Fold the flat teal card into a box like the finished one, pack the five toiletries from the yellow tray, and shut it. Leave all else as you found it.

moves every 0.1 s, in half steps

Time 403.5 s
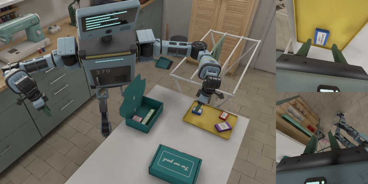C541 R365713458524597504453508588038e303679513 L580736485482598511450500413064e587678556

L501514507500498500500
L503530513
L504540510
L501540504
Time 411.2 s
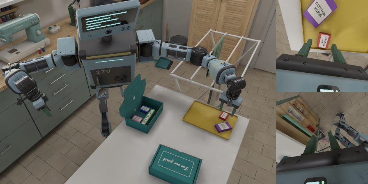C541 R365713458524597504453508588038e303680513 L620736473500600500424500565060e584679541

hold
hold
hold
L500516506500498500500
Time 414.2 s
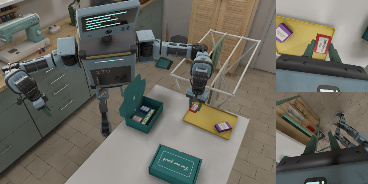C541 R365713458524597504453508588038e303680513 L567724471501600500418500558041e585676545

L366498488501494501500
L363500485501494501500
L363504485500492500500
L363502485500492500500e464498417
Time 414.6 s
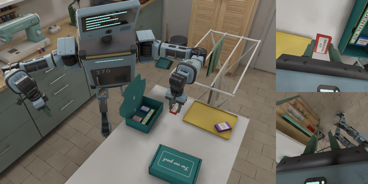C541 R365713458524597504453508588038e303680513 L538724469501600500416501554041e580676531

L368502486e458496417
L375502488500496503500e450500419
L386506492500496503500e449502428
L398514497
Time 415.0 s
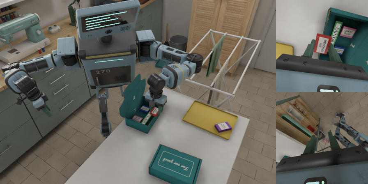C541 R365713458524597504453508588038e303679513 L511725466500600500414500551041e570676514

L412524500500498500500
L429524501
L459518502
L487506501
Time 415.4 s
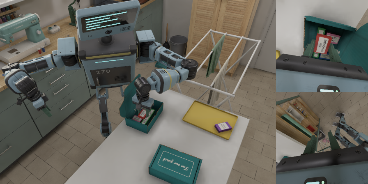C541 R364713458524597504453508588038e303680513 L496729466500600500413500550041e562678505

hold
hold
hold
hold
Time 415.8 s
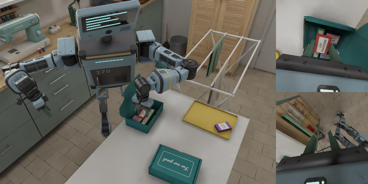C541 R365713458524597504453508588038e303680513 L496729466500600500413500550041e562678505

L500524497
L499548496
L497556497
L499548499
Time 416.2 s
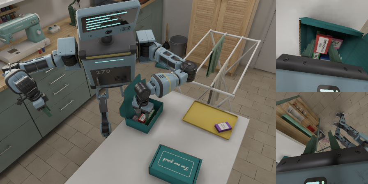C541 R365713458524597504453508588038e303680513 L496739466500600500413500550041e561682505

L500534500
L500520500
hold
hold
hold
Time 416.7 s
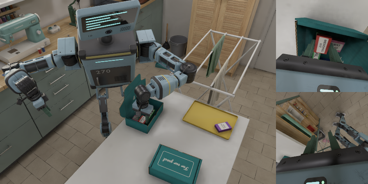C541 R365713458524597504453508588038e303680513 L496742466500600500413500550041e561685505

L500506500500500500508
hold
hold
hold
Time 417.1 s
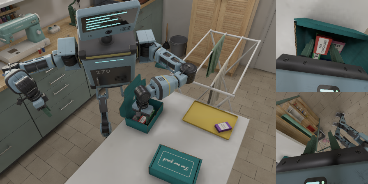C541 R365713458524597504453508588038e303680513 L496743466500600500413500550049e561685505

L500486500
L500466500
L513440497e510464505
L539414492e520450517
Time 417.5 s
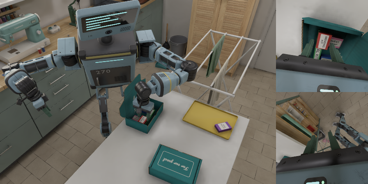C541 R365713458524597504453508588038e303680513 L497736465500600500413500550049e562681505

L569418487500504500504
L594454486501512499500
L617486484503522495507
L634494483503530492500
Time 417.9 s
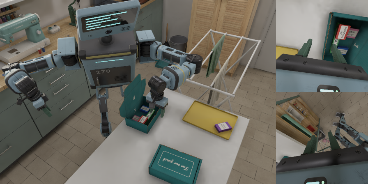C541 R365713458524597504453508588038e303680513 L519724462503600501420501560060e570676514

L647494485504536489508
L650496485504542489500e532490552
L650498485505542490500e526490544
L647500485506538492500e519496537
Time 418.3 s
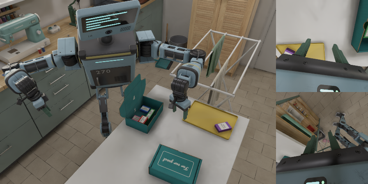C541 R365713458524597504453508588038e303680513 L551723459510599503440504580068e577674525

L648504483506534492500e513498526
L651508481505534490500
L649514481505534490500
L646516480505532493500
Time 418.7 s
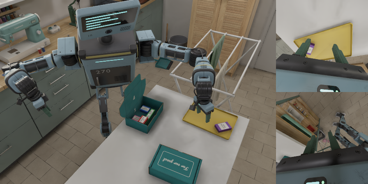C541 R365713458524597504453508588038e303679513 L584725455516599504462502592068e579674529

L634522483505526493500
L614526484505520493500
L593536484503516495500
L572546487502512496500
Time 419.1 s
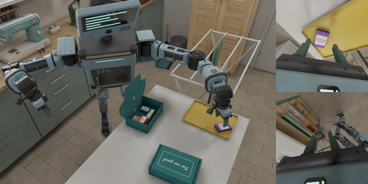C541 R365713458524597504453508588038e303679513 L607732452519598505475500597068e577676524

L549544492
hold
L502506496499502499500
hold
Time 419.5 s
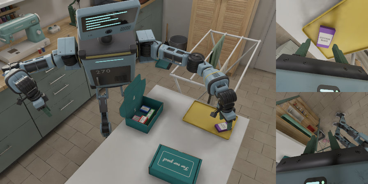C541 R365713458524597504453508588038e303679513 L611736451520598505477500597068e575678521

hold
hold
L502516509500498500500
L503530516
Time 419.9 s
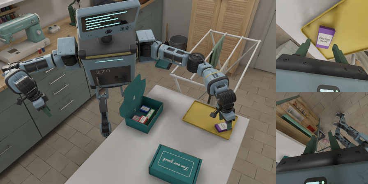C541 R365713458524597504453508588038e303679513 L612738453520598505477500597068e575679522

L502540511500498500500
L501540504
L497532500
R500500500 L499518499
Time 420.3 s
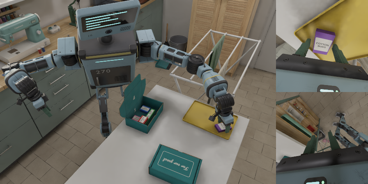C541 R365713458524597504453508588038e303679513 L612745454520598505476500597068e576682523

L500506500
hold
L500500500500500500479
hold
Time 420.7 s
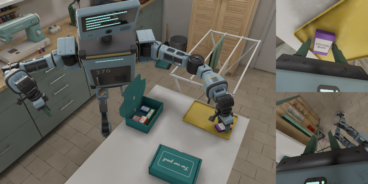C541 R365713458524597504453508588038e303679513 L612746453520598505476500597058e576682523

hold
hold
hold
hold
L500480500
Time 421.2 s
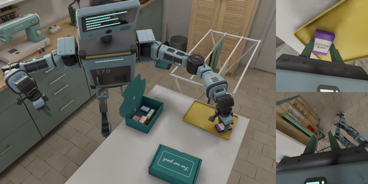C541 R365713458524597504453508588038e303679513 L612746454520598505476500597049e576682523

L497456503500498500500
L480434507499490501500
L455426516497480503500
L429436523496464504500e520470538
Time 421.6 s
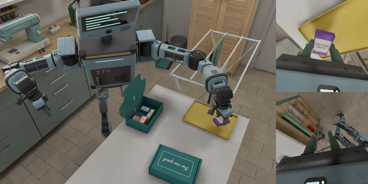C541 R365713458524597504453508588038e303679513 L605731456519598505466502594049e578678527

L410456529493448507500
L397472532494434508500
L392476535492424509500
L392484535494418508500
